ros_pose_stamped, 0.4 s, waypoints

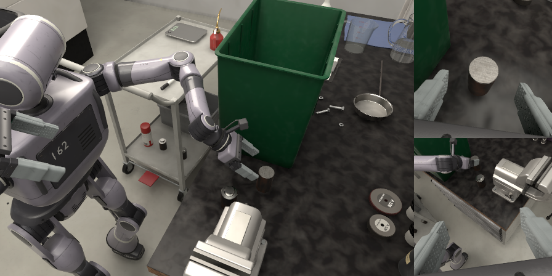R 350 -188 459, 49 53 -69, 72 -69 -2, 94. L 632 206 113, 73 21 -65, 27 -96 -1, 88. Camera 739 -416 870, -27 64 -72, 92 39 0
right_pose: {position: {x: 0.3500, y: -0.1876, z: 0.4585}, orientation: {x: -0.848, y: -0.357, z: -0.356, w: 0.164}}
right_gripper: {position: 0.0940}
left_pose: {position: {x: 0.6316, y: 0.2064, z: 0.1130}, orientation: {x: -0.901, y: -0.122, z: -0.412, w: 0.060}}
left_gripper: {position: 0.0878}

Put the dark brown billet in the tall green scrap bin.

right_pose: {position: {x: 0.3502, y: -0.1876, z: 0.4582}, orientation: {x: -0.848, y: -0.357, z: -0.355, w: 0.164}}
left_pose: {position: {x: 0.6755, y: 0.2189, z: 0.0625}, orientation: {x: -0.906, y: -0.154, z: -0.388, w: 0.071}}
